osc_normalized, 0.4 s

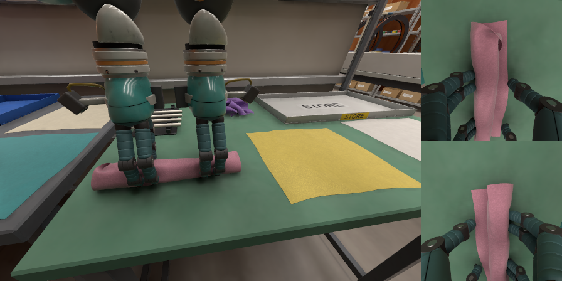R 424 -40 23, -4 0 -100, -100 -6 4, 50, tips 0 -34 145, 12 33 147, -12 33 147. L 418 65 24, -5 0 -100, 100 6 -5, 50, tips 0 34 145, 12 -33 147, -12 -33 147. Base. Head -9 31. Camera 197 -13 201, 84 -13 -52, -15 -99 0

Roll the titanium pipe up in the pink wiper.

[0.051, 0.004, 0.033, -0.005, -0.021, -0.001, 0.21, 0.000, 0.000, 0.000, 0.000, 0.000, 0.000, 0.000, 0.000, 0.000, 0.049, 0.002, 0.036, -0.004, -0.021, -0.001, 0.20, 0.000, 0.000, 0.000, 0.000, 0.000, 0.000, 0.000, 0.000, 0.000, 0.000, 0.000, 0.000, 0.000, 0.000]
